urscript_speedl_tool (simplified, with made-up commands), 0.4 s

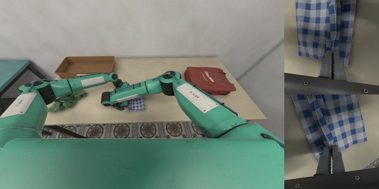R -94 652 338, 54 82 17, 84 -55 -1, 5. L -105 654 451, 53 83 -18, -84 54 1, 3. Base. Head 0 55. Camera 1485, 0 82 57, 100 0 0

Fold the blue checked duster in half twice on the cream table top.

right: speedl(in_tool([-0.002, -0.015, -0.011, -0.03, 0.00, -0.01]), a=5)
right: rq_move(243)
left: speedl(in_tool([0.003, 0.013, -0.010, 0.04, 0.00, -0.01]), a=5)
left: rq_move(246)
set_base([0.000, 0.000, 0.000])
set_head([0.00, 0.00])
